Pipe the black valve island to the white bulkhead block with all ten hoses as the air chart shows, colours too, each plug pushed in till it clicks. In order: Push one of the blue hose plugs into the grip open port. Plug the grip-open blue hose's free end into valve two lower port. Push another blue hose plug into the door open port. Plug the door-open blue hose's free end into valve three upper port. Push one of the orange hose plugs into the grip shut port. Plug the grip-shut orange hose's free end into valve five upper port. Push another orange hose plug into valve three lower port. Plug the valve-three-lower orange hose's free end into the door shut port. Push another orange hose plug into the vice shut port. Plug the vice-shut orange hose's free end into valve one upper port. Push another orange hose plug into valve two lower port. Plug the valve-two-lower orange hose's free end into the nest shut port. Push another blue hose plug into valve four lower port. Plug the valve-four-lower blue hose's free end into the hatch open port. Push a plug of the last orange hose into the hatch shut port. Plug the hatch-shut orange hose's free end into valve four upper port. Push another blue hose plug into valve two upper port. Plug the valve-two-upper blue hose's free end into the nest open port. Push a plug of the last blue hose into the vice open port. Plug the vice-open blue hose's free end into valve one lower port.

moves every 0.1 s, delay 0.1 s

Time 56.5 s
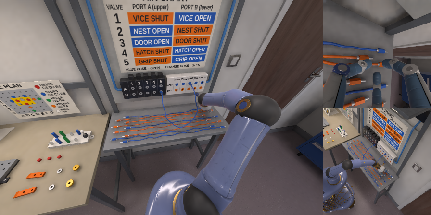C541 R585643411541572555591465478024t500480647i517510647m482510647e567555307 E490541

hold
hold
hold
hold
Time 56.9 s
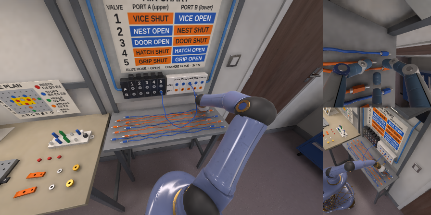C541 R584644413542572555591465476024t500480647i517510647m482510647e568557309 E490541

R503501504
R507501508e510509503
R510502511500499500500e516514503
R512501511500498500500e519516503
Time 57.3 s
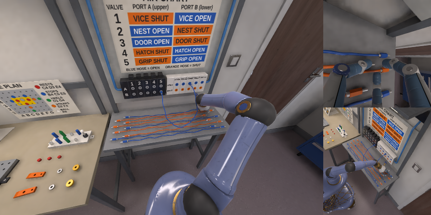C541 R587645415542572555591465477024t500480647i517510647m482510647e572560310 E490541

R511501512500498500500e519517503
R511501512500498500500e518518503
R511502512501498500500e517518503
R511502511501498500500e512515504
